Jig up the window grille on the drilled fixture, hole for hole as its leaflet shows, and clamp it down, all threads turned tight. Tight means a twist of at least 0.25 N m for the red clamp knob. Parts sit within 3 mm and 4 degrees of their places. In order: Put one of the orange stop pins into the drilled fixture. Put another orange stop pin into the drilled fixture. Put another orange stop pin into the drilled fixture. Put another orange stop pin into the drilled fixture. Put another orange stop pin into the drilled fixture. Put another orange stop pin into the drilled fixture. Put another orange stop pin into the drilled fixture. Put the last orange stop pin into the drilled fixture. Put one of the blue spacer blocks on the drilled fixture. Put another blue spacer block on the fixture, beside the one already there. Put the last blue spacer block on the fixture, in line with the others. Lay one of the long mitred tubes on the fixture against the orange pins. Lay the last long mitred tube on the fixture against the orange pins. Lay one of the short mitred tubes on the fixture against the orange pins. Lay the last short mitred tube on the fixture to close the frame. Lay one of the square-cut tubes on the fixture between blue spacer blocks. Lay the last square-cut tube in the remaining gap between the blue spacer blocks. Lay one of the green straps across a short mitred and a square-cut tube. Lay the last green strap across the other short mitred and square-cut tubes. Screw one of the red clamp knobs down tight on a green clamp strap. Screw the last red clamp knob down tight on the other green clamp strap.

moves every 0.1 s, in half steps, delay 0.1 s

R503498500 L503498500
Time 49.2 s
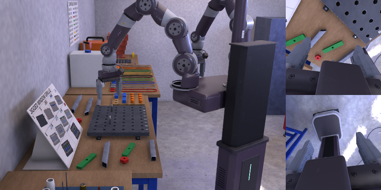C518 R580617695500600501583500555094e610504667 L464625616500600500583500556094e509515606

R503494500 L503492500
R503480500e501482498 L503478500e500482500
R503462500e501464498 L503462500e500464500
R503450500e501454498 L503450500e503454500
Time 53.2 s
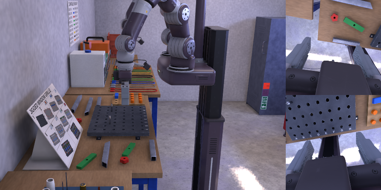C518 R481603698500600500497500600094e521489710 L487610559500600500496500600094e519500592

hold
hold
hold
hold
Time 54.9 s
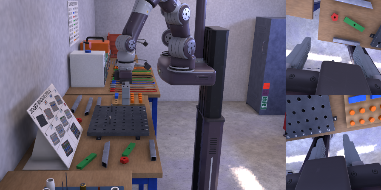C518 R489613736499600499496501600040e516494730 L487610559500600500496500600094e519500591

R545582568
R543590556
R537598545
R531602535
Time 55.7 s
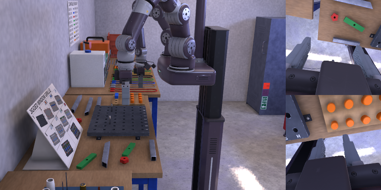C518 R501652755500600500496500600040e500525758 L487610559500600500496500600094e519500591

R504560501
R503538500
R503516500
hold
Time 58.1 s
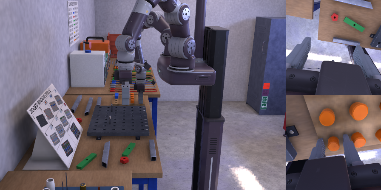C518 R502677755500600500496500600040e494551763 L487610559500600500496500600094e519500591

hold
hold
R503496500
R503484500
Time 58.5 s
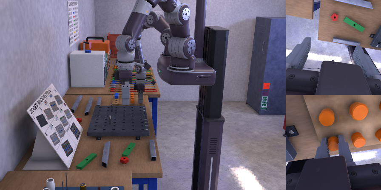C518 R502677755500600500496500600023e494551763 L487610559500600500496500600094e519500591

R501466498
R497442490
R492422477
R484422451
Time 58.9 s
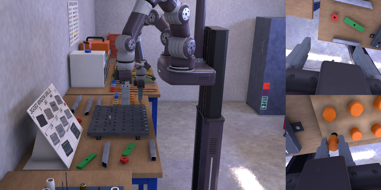C518 R501668754500600501496499600023e495543761 L487610559500600500496500600094e519500591

R475436427
R468454412
R463468405
R462480403
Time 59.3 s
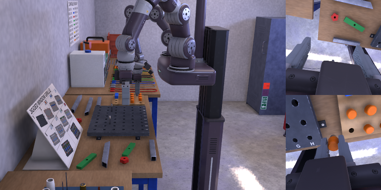C518 R495655738500600501497499600023e490529744 L487610559500600500496500600094e519500591

R464488401
R462494400
R461496402
R462498400
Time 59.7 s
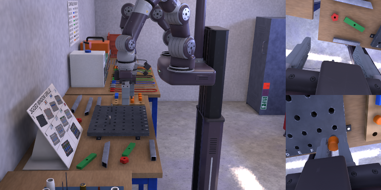C518 R487653716500600501496499600023e485526720 L487610559500600500496500600094e519500592

R461498402
R461500402
R461500404e500504423 Le502500501
R467500416499500502500e491504431 Le502502501
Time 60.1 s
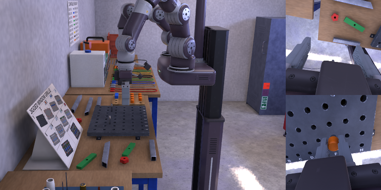C518 R478653692500600500496500600023e486526696 L487610559500600500496500600094e519500592

R472500427e500506446
R471500431e509510454
R468498419e514510451
R465498409e514516448 Le497498498
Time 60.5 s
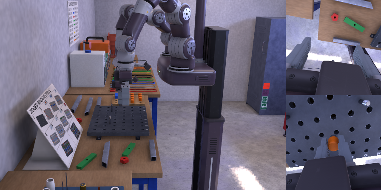C518 R473653678500600500497500600023e486528687 L487610559500600500496500600094e520501592

R461498402
R460498399
R462502400
R461508402
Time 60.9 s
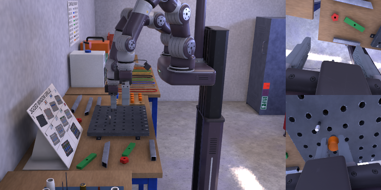C518 R464653654500600501497499600023e489534674 L487610558500600500496500600094e519501592

R461518404
R463528408
R472542427
R483548453
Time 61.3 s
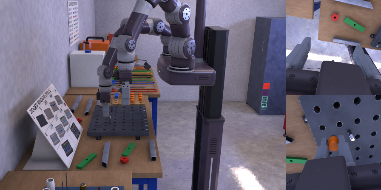C518 R457658636500600501497499600023e489544667 L487610558500600500496500600094e519501592

R491542476
R496528492
R500514500
hold
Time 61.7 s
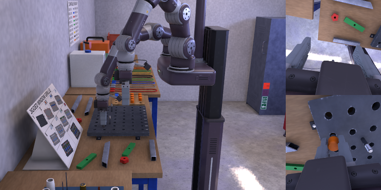C518 R455666631500600500497500600023e489556664 L487610559500600500496500600094e519501592

hold
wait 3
R502498504
hold
hold
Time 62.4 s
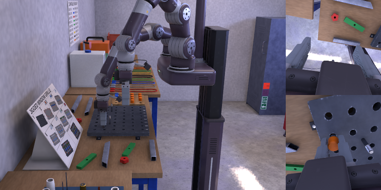C518 R455666631499600500497500600023e489557664 L487610559500600500496500600094e519501592

hold
R504498501
R506500499
R506502499
R504506501
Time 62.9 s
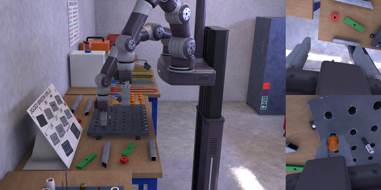C518 R456667631500600500496500600023e489557664 L487610559500600500496500600094e519501592

R503508502
R503508502
R502508501
R502506501
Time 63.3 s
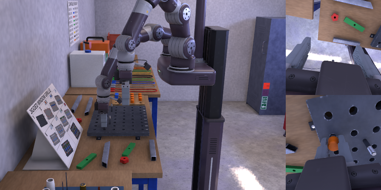C518 R456669631500600500497500600023e489558664 L487610559500600500496500600094e519501592

R502506501
R503508502
R503508502
R503508502
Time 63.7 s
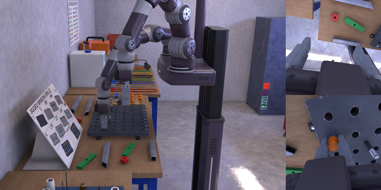C518 R456671631499600500497500600023e489561663 L487610559500600500496500600094e519501592

R500506503
R500506503
R502504501
hold
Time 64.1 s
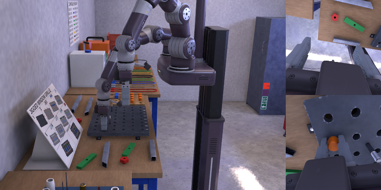C518 R456673631500600500497500600023e489563663 L487610558500600500496500600094e519501592

hold
hold
R502498504500500500511
hold
hold
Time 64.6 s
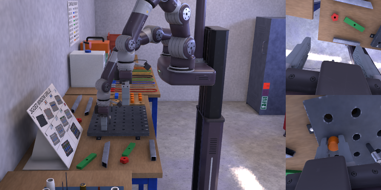C518 R456673631500600500496500600034e489563663 L487610558500600500496500600094e519501592

hold
R502490501
R502474501
R506452512499500502506
R515430533
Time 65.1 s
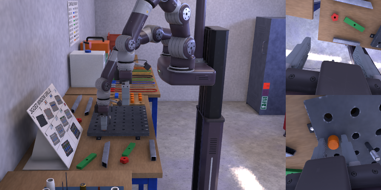C518 R456671631500600500497500600034e489561664 L487610559500600500496500600094e519501592

R522426561500500500500
R531444585
R537464602
R539480608
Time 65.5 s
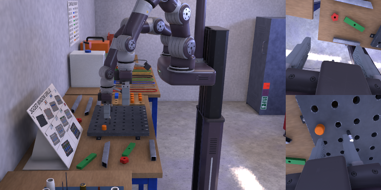C518 R460658642499600499496501600040e489542669 L487610558500600500496500600094e519501592

R539490608
R541496610
R540498607
R541500610
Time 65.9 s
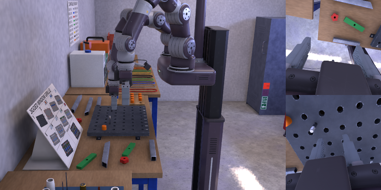C518 R467655665499600499497501600040e487532680 L487610559500600500496500600094e519501592

R539500608503500500500
R539498608
R541498610e518496583 Le498500499
R538498607
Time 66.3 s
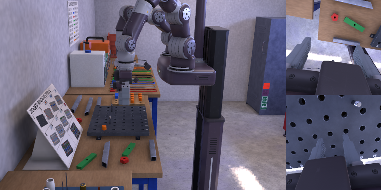C518 R475655688499600500496500600040e485529693 L487610559500600500496500600094e519501592

R538498607
R539498608
R538498610
R536498609
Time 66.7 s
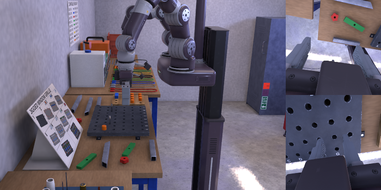C518 R483656711499600499496501600040e492529713 L487610559500600500496500600094e519501592

R536498609
R536498609
R538498610
R538500610
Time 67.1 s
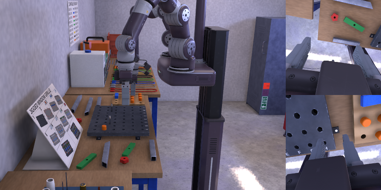C518 R490656734499600499496501600040e499529733 L487610559500600500496500600094e519501591

R536504609
R536512609
R532524598
R526538576
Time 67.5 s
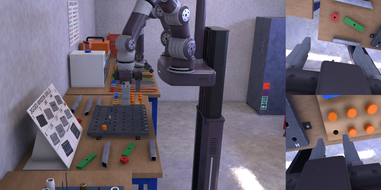C518 R498657757499600500496500600040e506531753 L487610559500600500496500600094e519501591

R518542553
R508534526
R502520511
hold
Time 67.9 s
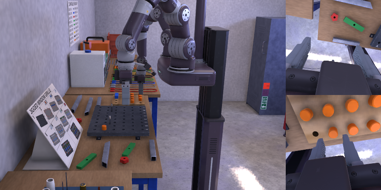C518 R502665768499600500496500600040e509539762 L487610559500600500496500600094e519501592

R502500501
hold
hold
R498508499
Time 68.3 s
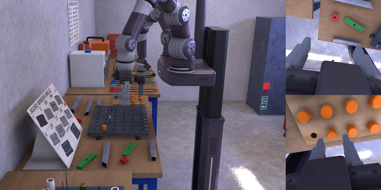C518 R502667769499600501496499600040e509540762 L487610559500600500496500600094e519501592

R498518496
R500526497
R501526498
R500526500
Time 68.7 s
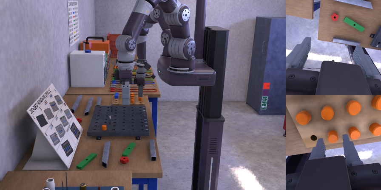C518 R501670768499600501496499600040e509544761 L487610559500600500496500600094e519501592

R500524500
R502520501
R503514500
R500506500
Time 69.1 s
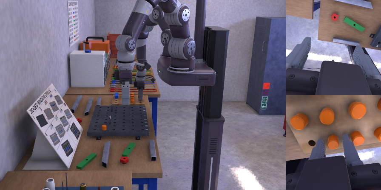C518 R501676768499600501496499600040e508549761 L487610559500600500496500600094e519501592

hold
hold
R503500500500500500460
hold
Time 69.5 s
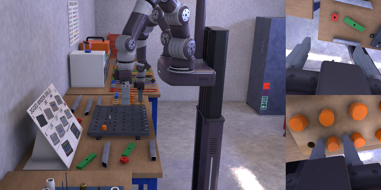C518 R501677768499600501496499600040e509550761 L487610559500600500496500600094e519501592

hold
hold
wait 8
Re493498510
Re486496519
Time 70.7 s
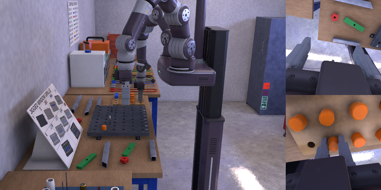C518 R501677768499600501496499600023e508550761 L487610559500600500496500600094e519501592

Re475496531
Re465494544 Le500498500
Re453494557 Le502498501
Re452496562
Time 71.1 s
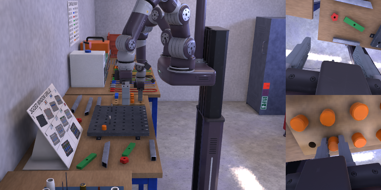C518 R501677768499600499497501600023e507550763 L487610559500600500496500600094e519501592

Re464500548
Re473502530 Le502500501
Re470502537
R503494500e481498523 Le502500501
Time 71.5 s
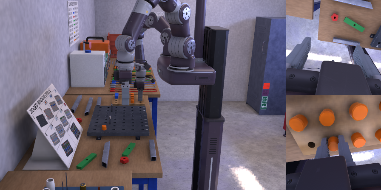C518 R501677768500600501496499600023e500550771 L487610559500600500496500600094e519501592

R502480501e493482510 Le502504501
R502462491
R499442472
R499440444
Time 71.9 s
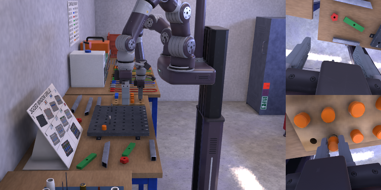C518 R501671767499600501497499600023e497546774 L487610559500600500496500600094e520501592

R496462415
R494484396
R492496390
R492498390
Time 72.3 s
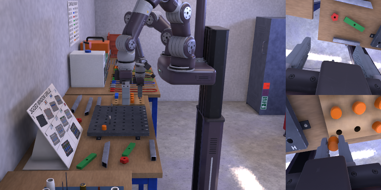C518 R500664748500600502497498600023e489539760 L487610559500600500496500600094e520501592

R495498389
R496498388
R494498386
R493500388
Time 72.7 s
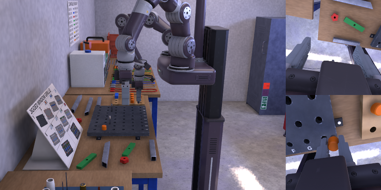C518 R498664721499600502497498600023e475542723 L487610559500600500496500600094e520501592

R492500390
R492498390
R492498390
R494500391
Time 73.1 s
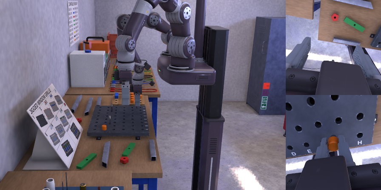C518 R497664697499600502497498600023e480540691 L487610558500600500496500600094e520501592

R494500391
R492498390
R490498388
R491500391
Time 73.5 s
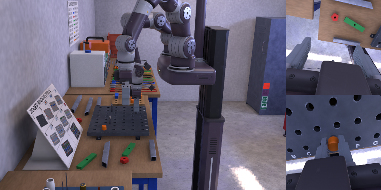C518 R496664674499600501497499600023e492538670 L487610558500600500496500600094e520501592

R492500390
R492498400
R492498427
R494498448
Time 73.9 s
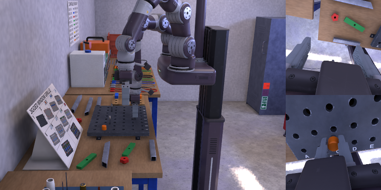C518 R495664655499600500497500600023e498538662 L487610558500600500496500600094e520501592

R496498458
R498498459
R496498458
R496500448
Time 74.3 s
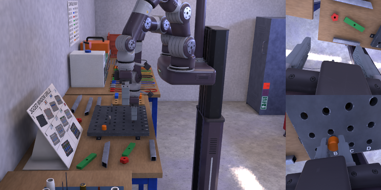C518 R494664645500600500496500600023e501539658 L487610559500600500496500600094e520501592

R496502438
R498506446
R499508467
R499506487
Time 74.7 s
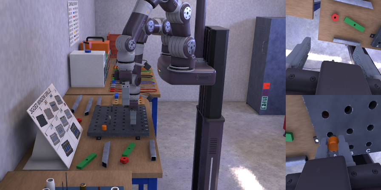C518 R494666634500600501496499600023e505542653 L487610558500600500496500600094e520501592

R501500498
hold
hold
hold
R502502501
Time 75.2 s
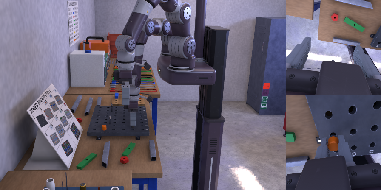C518 R494666633499600500496500600023e505543653 L487610559500600500496500600094e520501592

R503506502
R503508502
R503508502
R502508501
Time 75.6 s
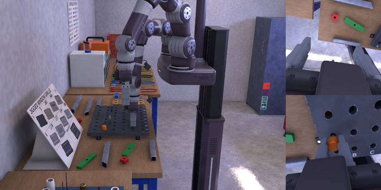C518 R494668633499600500496500600023e505544652 L487610558500600500496500600094e520501592

R502508501
R500508503
R502510504
R502510504
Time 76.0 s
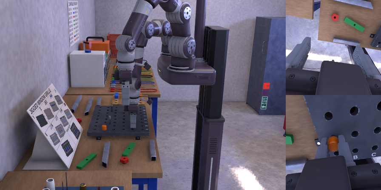C518 R494670633499600500496500600023e505547652 L487610558500600500496500600094e520501592

R503508502
R502508504
R500508503
hold
